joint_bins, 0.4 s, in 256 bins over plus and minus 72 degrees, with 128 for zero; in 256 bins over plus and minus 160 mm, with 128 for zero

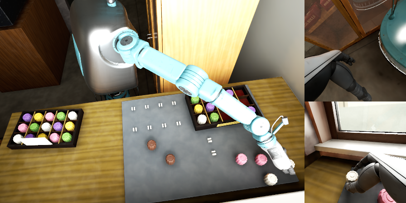R joints -66 115 11 35 100 -19 121, 471 -873 861, 60 -26 -75, -39 -92 0, 27, tips 15 18 125, 15 76 126, 6 44 74. L joints -21 23 -19 52 28 3 2, 40 350 362, -34 0 -94, -94 0 34, 96, tips 15 12 123, 21 -106 124, 4 -106 125. Torso joints 208. Base. Camera -64 -896 1642, 20 55 -81, 91 -42 -6

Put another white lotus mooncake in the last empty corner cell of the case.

127 130 121 126 139 130 124 13 128 133 127 129 122 127 128 128 127 128 128 128 127 128 128 128 255 128 128 128 128 128 128 128 128 128 128 128 128 128
